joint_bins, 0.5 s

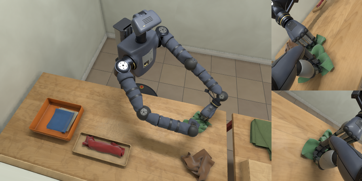R joints 73 26 -74 51 108 -80 -80, 625 -153 14, 0 -3 -100, -16 99 -3, 0, tips 16 45 120, 21 56 123, 4 57 124, -12 57 121, -28 58 109. L joints 78 -6 -76 9 119 -78 -91, 656 -20 18, -2 -13 -99, 14 98 -13, 0, tips 15 -35 126, 23 -50 125, 3 -49 127, -13 -47 122, -28 -49 109. Torso joints 617. Base. Camera 627 -724 1219, -35 40 -85, 76 64 -1

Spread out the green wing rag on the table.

128 129 128 128 128 127 127 0 128 128 128 128 128 128 128 128 128 128 126 128 128 127 128 128 127 128 125 128 127 127 0 128 128 128 128 128 128 128 128 128 128 128 128 128 128 128 128 128 128 128
